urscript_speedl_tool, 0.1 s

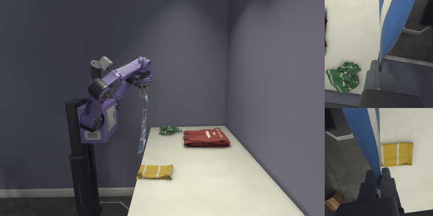R -131 213 1329, 0 100 0, 100 0 -2, 11. L -126 213 1593, 0 100 0, -100 0 2, 3. Base. Camera 1456, -1 21 98, 100 3 0

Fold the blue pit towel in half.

speedl(in_tool([0.000, 0.000, 0.000, 0.00, 0.00, 0.00]), a=5) # right
rq_move(241) # right
speedl(in_tool([0.000, 0.000, 0.000, 0.00, 0.00, 0.00]), a=5) # left
rq_move(251) # left
set_base([0.000, 0.000, 0.00])
